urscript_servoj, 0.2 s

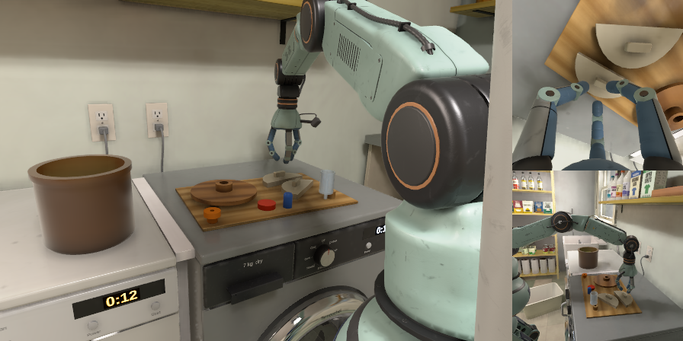R joints 44 55 50 6 69 -120, 468 -471 84, 0 0 -100, 28 96 0, 31, tips 0 -23 147, 20 11 146, -20 11 146. Torso joints 279. Base. Camera -49 359 328, 58 -77 -28, -79 -61 2
servoj([0.7761, 0.9656, 0.8731, 0.1016, 1.2111, -2.0948])
rq_move(200)
set_thumb([0.000, -0.023, 0.147])
set_index([0.020, 0.011, 0.146])
set_middle([-0.020, 0.011, 0.146])
set_torso([0.279])
set_base([0.000, 0.000, 0.0000])

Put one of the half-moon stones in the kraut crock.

servoj([0.7750, 0.9617, 0.8797, 0.1014, 1.2070, -2.0938])
rq_move(199)
set_index([0.021, 0.012, 0.146])
set_middle([-0.021, 0.012, 0.146])
